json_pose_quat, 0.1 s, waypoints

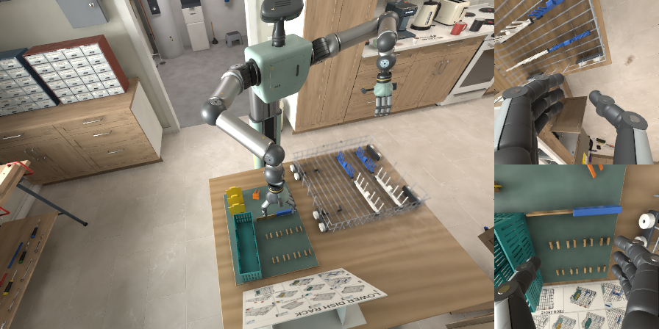R 632 -348 153, 12 2 -99, 25 97 5, 103, tips 0 -61 145, 23 59 147, 0 59 147, -23 59 147. L 471 342 301, 28 1 -96, -73 64 -21, 35, tips 0 27 145, 23 -26 146, 0 -26 146, -23 -26 147. Base. Camera 1041 -611 1014, -62 23 -75, 44 89 -10
{"right": {"position": [0.632, -0.348, 0.153], "rotation": [0.058, 0.125, 0.990, 0.017], "gripper": 0.103, "thumb": [0.000, -0.061, 0.145], "index": [0.023, 0.059, 0.147], "middle": [0.000, 0.059, 0.147], "ring": [-0.023, 0.059, 0.147]}, "left": {"position": [0.471, 0.342, 0.301], "rotation": [0.132, -0.418, 0.897, -0.057], "gripper": 0.035, "thumb": [0.000, 0.027, 0.145], "index": [0.023, -0.026, 0.146], "middle": [0.000, -0.026, 0.146], "ring": [-0.023, -0.026, 0.147]}, "base": [0.000, 0.000, 0.000]}

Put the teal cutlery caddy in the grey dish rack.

{"right": {"position": [0.652, -0.430, 0.151], "rotation": [0.047, 0.130, 0.990, 0.007], "thumb": [0.000, -0.062, 0.145], "index": [0.023, 0.060, 0.147], "middle": [0.000, 0.060, 0.147]}, "left": {"rotation": [0.130, -0.415, 0.899, -0.057], "gripper": 0.036, "thumb": [0.000, 0.028, 0.145]}}
